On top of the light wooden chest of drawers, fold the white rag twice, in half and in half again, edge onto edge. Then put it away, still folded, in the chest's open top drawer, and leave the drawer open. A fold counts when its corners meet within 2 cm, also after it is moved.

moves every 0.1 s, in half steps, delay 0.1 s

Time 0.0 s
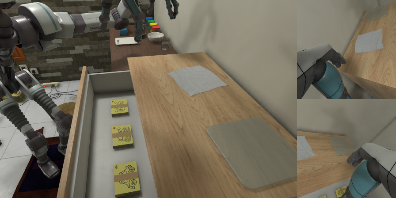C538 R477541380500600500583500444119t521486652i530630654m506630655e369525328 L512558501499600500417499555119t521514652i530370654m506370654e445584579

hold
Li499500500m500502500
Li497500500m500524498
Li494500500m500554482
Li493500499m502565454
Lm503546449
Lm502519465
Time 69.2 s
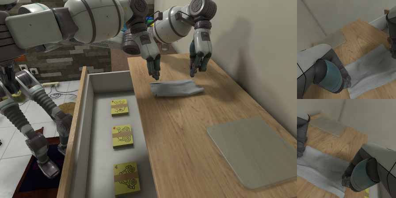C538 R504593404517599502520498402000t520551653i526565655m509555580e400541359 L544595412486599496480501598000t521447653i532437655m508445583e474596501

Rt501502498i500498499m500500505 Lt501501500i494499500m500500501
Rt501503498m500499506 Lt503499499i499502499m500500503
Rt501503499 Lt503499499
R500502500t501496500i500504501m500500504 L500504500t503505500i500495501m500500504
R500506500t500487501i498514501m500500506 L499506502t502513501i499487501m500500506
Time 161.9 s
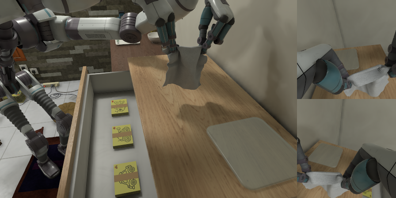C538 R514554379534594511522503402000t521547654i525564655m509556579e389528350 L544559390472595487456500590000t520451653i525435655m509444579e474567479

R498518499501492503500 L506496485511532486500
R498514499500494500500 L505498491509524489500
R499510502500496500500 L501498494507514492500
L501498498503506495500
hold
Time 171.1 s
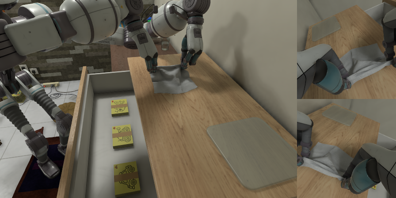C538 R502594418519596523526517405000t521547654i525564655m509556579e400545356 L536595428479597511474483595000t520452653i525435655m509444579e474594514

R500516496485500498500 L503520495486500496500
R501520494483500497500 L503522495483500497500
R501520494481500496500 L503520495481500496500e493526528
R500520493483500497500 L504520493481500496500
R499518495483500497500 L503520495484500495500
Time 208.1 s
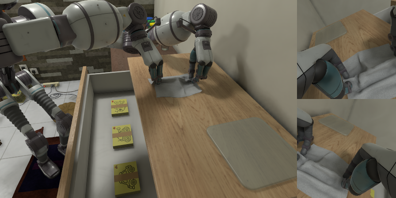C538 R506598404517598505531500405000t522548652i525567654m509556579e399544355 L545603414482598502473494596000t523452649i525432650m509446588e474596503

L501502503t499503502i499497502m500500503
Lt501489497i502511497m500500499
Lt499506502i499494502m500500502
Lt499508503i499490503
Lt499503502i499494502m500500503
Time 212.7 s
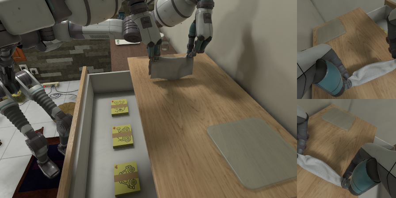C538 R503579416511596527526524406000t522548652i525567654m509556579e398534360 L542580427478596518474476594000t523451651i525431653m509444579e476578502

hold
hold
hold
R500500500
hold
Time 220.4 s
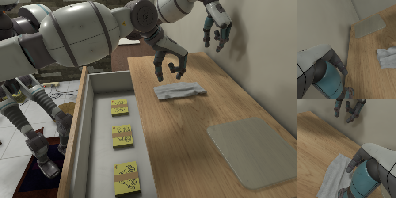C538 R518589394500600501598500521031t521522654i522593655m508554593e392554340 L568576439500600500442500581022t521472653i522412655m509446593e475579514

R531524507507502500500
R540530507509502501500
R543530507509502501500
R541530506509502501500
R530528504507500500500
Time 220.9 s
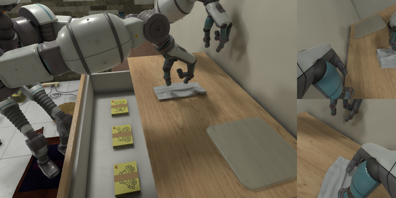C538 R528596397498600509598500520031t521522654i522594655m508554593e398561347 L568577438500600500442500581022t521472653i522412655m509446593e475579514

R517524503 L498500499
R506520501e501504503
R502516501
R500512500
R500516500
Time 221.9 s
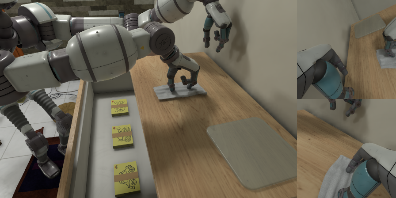C538 R531602397499599510598499520031t521522653i522594655m508554593e400564349 L568577438500600500442500581022t521472653i522412655m509446593e475579515

R500502500
R500504500
hold
R500504500t500500501i500498500
R502504501t500502500i500497499
Rt500512499i501487498m500500497
R504504500t501525495i503475495m500499496
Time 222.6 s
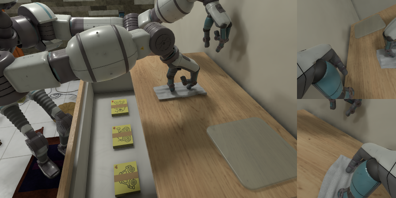C538 R531602397499599510598499520030t522523653i522592655m508554593e400564349 L568577438500600500442500581022t521472653i522412655m509446593e475579515

R507504500t503537489i505466489m500500496
R506502501t503530491i505473491m500500496
R506500501t502513496i502489497m500500496
R506498501t501508498i501494499m500500496
R506498501t500504500i500497500m500500496
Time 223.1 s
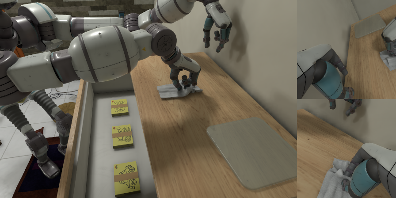C538 R532603397499599510598499520000t523547649i526567650m509554586e401564351 L568577438500600500442500581022t521472653i522412655m509446593e475579515

R504500500t500501501i500499501m500500496
R504500500t500499502i499502502m500500496
R504500500t500498501i499503502m500500497
R504500500t500497501i499503502m500501498
Ri499503501m500501500
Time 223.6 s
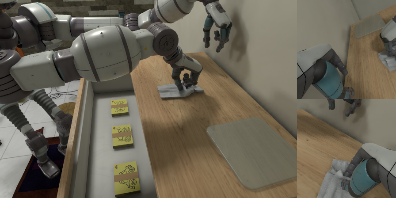C538 R533603398499599510598499520000t522546651i525569653m509554580e401564352 L568577438500600500442500581022t521472653i522412655m509446593e475579515

Rt499497501m500501502
Ri500502501m500500504
Rt500497501i500502501m500499505
Rm500499505
Rm500500504
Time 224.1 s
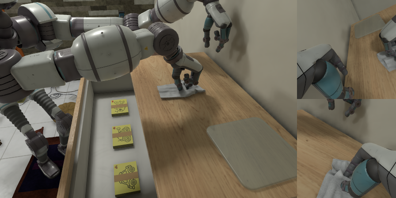C538 R534603398499599510598499520000t522543652i524573654m509554585e402564352 L568577438500600500442500581022t521472653i522412655m509446593e475579515

hold
R502500501t500496501i499505501m500500503
R500498500m500499504
Rt500492501i499508501m500499504
R497500498t499497500i499503500m500500503
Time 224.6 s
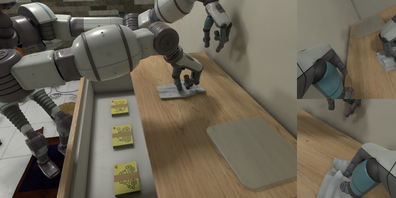C538 R534602398499599510598499520005t522539653i524577655m509554590e402564352 L568577438500600500442500581022t521472653i522412655m509446593e475579515

R496500500t500495500i499505500m500501502
R496500500t500499500i500501500
R496502500t500496500i500504500
R494502499t500498500i500501500
R494502499t500495500i499505499
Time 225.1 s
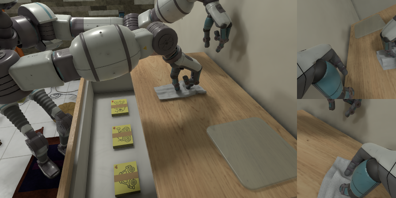C538 R532602398499599510598499520014t521534653i523582655m509554593e401564351 L568577438500600500442500581022t521472653i522412655m509446593e475579515

R494502499t500497500i499502499
R494502499t500494500i499505499
R494502499i499502500
R496502500t500492500i499505500
R496500500t500489500i499507500
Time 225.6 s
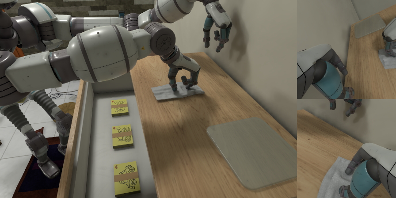C538 R531602397499599510598499520021t521529653i522587654m509554593e400564349 L568577438500600500442500581022t521472653i522412655m509446593e475579515

R497500498t501485500i499510500
Rt501484500i500509500
Rt501488500
R499500502t500493500
hold
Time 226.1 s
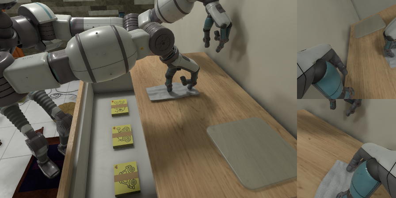C538 R530602397499599510598499520047t522509653i522599654m509554593e399564348 L568577438500600500442500581022t521472653i522412655m509446593e475579515

Rt499500500
Rt500511500i500494500m500500499
R500494500t500520499i501485499m500499496
R498488499t501521499i502484499
R495486497t500506500i500497500m500500499
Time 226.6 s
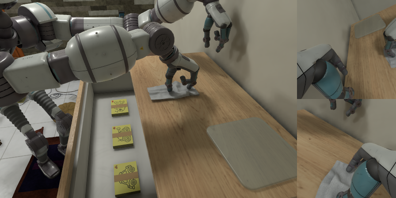C538 R530602397499599510598499520029t522522653i522589654m509554591e399564348 L568577438500600500442500581022t521472653i522412655m509446593e475579515

R492486493t500486501i499517501m500501502
R487490490498500499500t499476501i498527501m500500503
R482496487496498500500i499521500m500500502
R480500486496498500500e483488478 L500500500
R482500487
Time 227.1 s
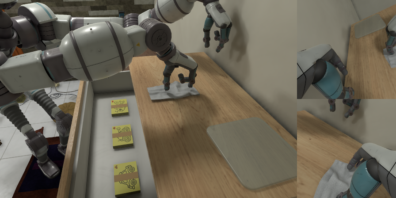C538 R527599395499600508598499521056t521505653i521611655m509554592e396562344 L568577438500600500442500581022t521472653i522412655m509446593e475579515

R483498485498498499500
R484498488496498500500
R489504491
R494510494
R498516499500498500500
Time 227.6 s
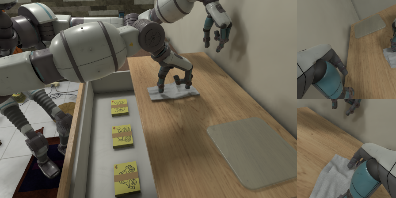C538 R523599391500600505598499522059t521504653i521612654m509554592e393561340 L568577438500600500442500581022t521472653i522412655m509446593e475579515

R500516500
R500512500
R500508500
hold
R499504502
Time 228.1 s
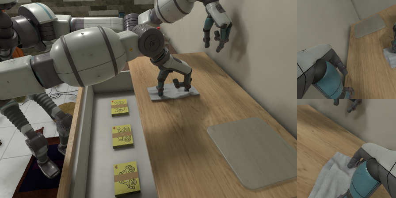C538 R523603391500600505597499523059t521504653i521612654m509554592e393563339 L568577438500600500442500581022t521472653i522412655m509446593e475579515

R500504500
hold
Rt501501500i500498500
Rt500503500i500496500
R502504501t501511501i501488501m500500498
R504504500t501524499i502476499m500500496
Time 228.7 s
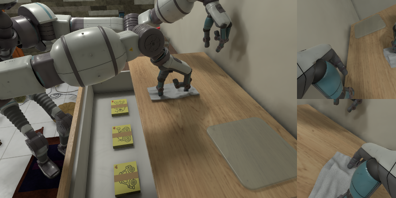C538 R523603391499600505597499523054t521506653i522607655m509554592e393563340 L568577438500600500442500581022t521472653i522412655m509446593e475579515

R506504501t502537496i503466496
R508506502t502535494i503469494m500500496
R508504502t501523495i502481495m500500497
R506502501t500504499i500499500m500500499
R504498500t499491503i498510503m500500503
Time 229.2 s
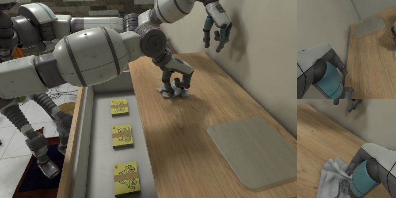C538 R524603392500600505597499523000t523545649i525571650m509554586e394564341 L568577438500600500442500581022t521472653i522412655m509446593e475579515

R504498500t499481504i497519504m500499504
R506500501t499487504i498512504m500499504
R506502501t499487502i499509502m500500503
R506504501t499493502i500502501
R506504501t499490501i499505500m500501502
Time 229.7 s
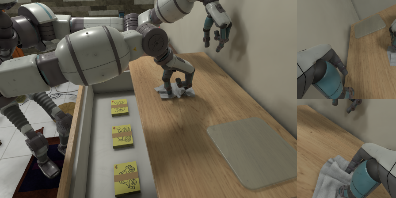C538 R526602392500600505597499523023t521527653i522588655m509553592e396563343 L568577438500600500442500581022t521472653i522412655m509446593e475579515

R506504501t499495500i499501500
R507506500t500493500i499503500
R506506501
R504504500t500496500
R504504500
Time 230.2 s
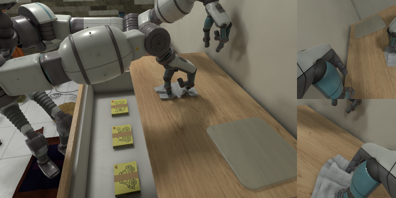C538 R527602392499600505597499523032t521520654i522592655m509554593e397564344 L568577438500600500442500581022t521472653i522412655m509446593e475579515

Rt500499499
Rt500501499i500501499
hold
Rt501500500i500499500
Rt501504500i501495500m500500499
Ri500496500
R498502499t500502500i500501500
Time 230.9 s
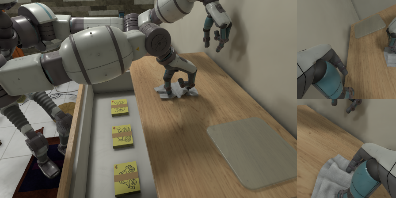C538 R528602392500600505597499523031t521520653i522590654m509554593e397564345 L568577438500600500442500581022t521472653i522412655m509446593e475579515

R497502498t500498500i499508500m500500501
R495502497t500500501i499505500
R494502499t500496500i500505500
R494504499t500497500i500501500
R494504499t500493500i500505500
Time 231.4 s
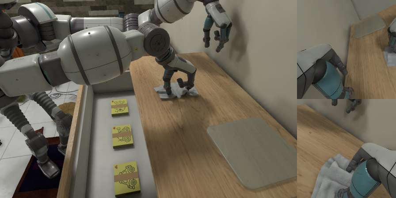C538 R527602392500600505597499523032t522522653i521595654m509554593e396564343 L568577438500600500442500581022t521472653i522412655m509446593e475579515

R494504499t500496500i500501500
R494504499t500493500i500504500
R494504499i500501500
R494504499t500492500i500504500
R494504499t500495501i500501500
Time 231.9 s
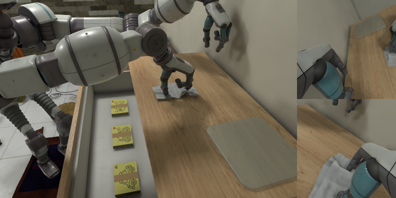C538 R525603392500600505597499523042t522514653i521600654m509554593e395564341 L568577438500600500442500581022t521472653i522412655m509446593e475579515

R494504499t500493500i500504500
R494504499t499496500i500502500
R494506499t499494500i500505500e493492491
R494504499t499496500i500502500e493494491
R494504499500500500500t500494500i500505500
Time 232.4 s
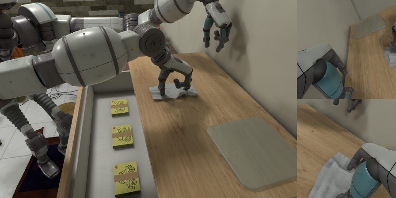C538 R523603391499600505597499523051t521507653i521605654m509554593e393563340 L568577438500600500442500581022t521472653i522412655m509446593e475579515

R494506499t500491500i500507500
Rt500488499i500510500
R497504498t500489499i500510500
Ri500508500
hold
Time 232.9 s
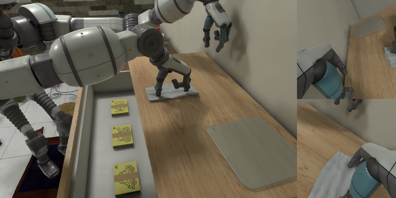C538 R522603391499600505597500523067t521497653i521615655m509554593e393563339 L568577438500600500442500581022t521472653i522412655m509446593e475579515

Rt500499500i500501500
R500502500t501513502i501489501m500500498
Rt501525502i502477502m500499496
R500496500t501536500i502467500
R502492501t501532498i502472498m500500496
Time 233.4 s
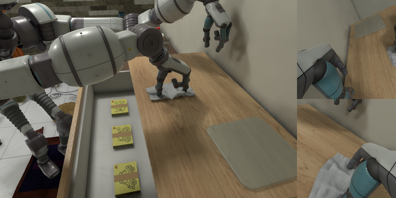C538 R521602391499600505597500523039t522516655i523597656m509553590e393563339 L567576438500600500442500581022t521472653i522412655m509446593e475579515

R502486501t502538491i504464489m500500496
R500480500t502533490i504470489m500500496
R500484500t501518495i502485495m500500496
R500490500500502500500t500504500i500499501m500500496
R500496500t499498502i499504503m500500496
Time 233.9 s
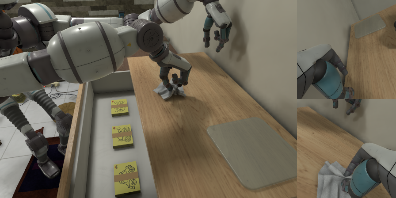C538 R522599391499600505598499522000t523546650i525569650m509554584e393561339 L567576438500600500442500581022t521472653i522412655m509446593e475579515

R500498500t499497502m500500496
R500498500t499496502i499503502m500501497
R500496500501502498500i500502501m500502499
R499496502t500498501i500502501m500501501
R497498501t500498501m500500503
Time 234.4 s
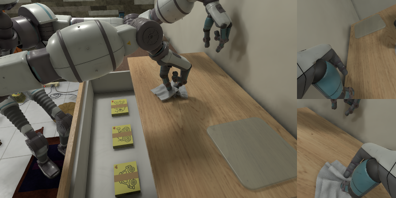C538 R522598391500600505598499521002t522542652i524574653m509555580e392561339 L568577438500600500442500581022t521472653i522412655m509446593e475579515

Ri499502501m500500505
Rm500500505
R500498500m500500505
hold
Rm500500503
